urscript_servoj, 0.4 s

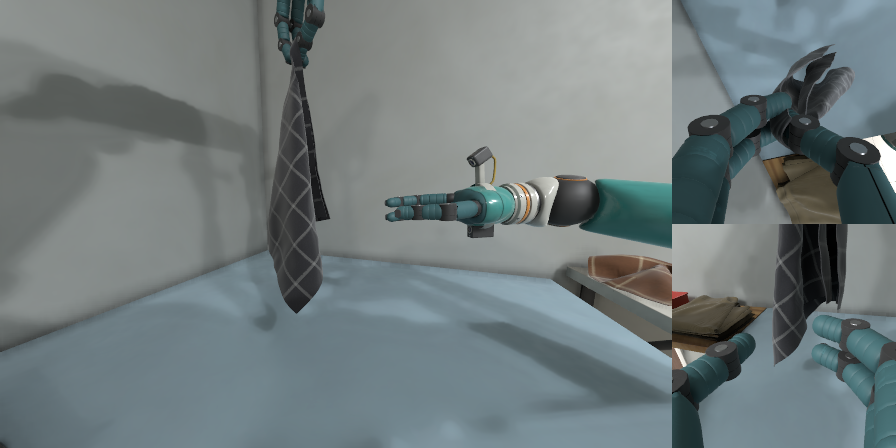R joints 47 60 -20 96 143 -56 14, 514 -132 170, 10 99 -6, 99 -10 -1, 41, tips 0 -30 145, 12 28 146, -12 28 146. L joints 149 32 -91 52 -72 102 -94, 571 15 408, 31 13 -94, -76 -57 -32, 0, tips 0 1 144, 12 -3 147, -12 -7 148. Torso joints 424. Base. Head -5 8. Camera 194 -8 197, 99 -9 -14, -9 -100 0
servoj([0.8226, 1.0392, -0.3520, 1.6743, 2.4908, -0.9825, 0.2444]) # right
rq_move(173) # right
set_thumb([0.000, -0.030, 0.145]) # right
set_index([0.012, 0.028, 0.146]) # right
set_middle([-0.012, 0.028, 0.146]) # right
servoj([2.6084, 0.5552, -1.5830, 0.9120, -1.2534, 1.7750, -1.6357]) # left
rq_move(255) # left
set_thumb([0.000, 0.001, 0.144]) # left
set_index([0.012, -0.003, 0.147]) # left
set_middle([-0.012, -0.007, 0.148]) # left
set_torso([0.424])
set_base([0.000, 0.000, 0.0000])
set_head([-0.0877, 0.1398])

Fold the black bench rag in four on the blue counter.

set_thumb([0.000, -0.029, 0.145]) # right
set_thumb([0.000, -0.026, 0.126]) # left
set_index([0.012, 0.020, 0.134]) # left
set_middle([-0.012, 0.018, 0.133]) # left
